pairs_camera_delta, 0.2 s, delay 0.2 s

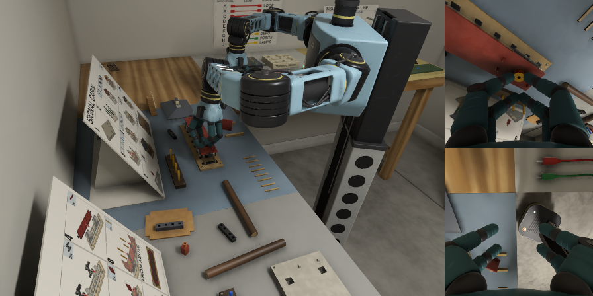R 48 -257 1212, -4 82 58, 94 -16 30, 57, tips 19 -37 119, 19 36 119, -19 36 119, -19 -36 119. L -59 -15 919, -18 90 41, 81 37 -46, 13, tips 18 14 130, 19 -15 130, -19 -6 127, -19 7 127. Base. Camera 588, 4 -82 -58

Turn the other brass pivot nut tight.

R: position x=+0 y=+0 z=+0 rotation rx=+0.1 ry=+0.0 rz=+0.0 grip=-1 thumb thumb_x=+0 thumb_y=+0 thumb_z=+0 index index_x=+0 index_y=+1 index_z=+0 middle middle_x=+0 middle_y=+0 middle_z=+0 ring ring_x=+0 ring_y=+0 ring_z=+0 | L: position x=-5 y=-4 z=+5 rotation rx=-1.7 ry=+24.3 rz=+17.6 grip=+2 thumb thumb_x=+0 thumb_y=+2 thumb_z=+0 index index_x=+0 index_y=-2 index_z=+0 middle middle_x=+0 middle_y=-2 middle_z=+0 ring ring_x=+0 ring_y=+2 ring_z=+0 | base forward=+0 left=+0 turn_left=+0.0
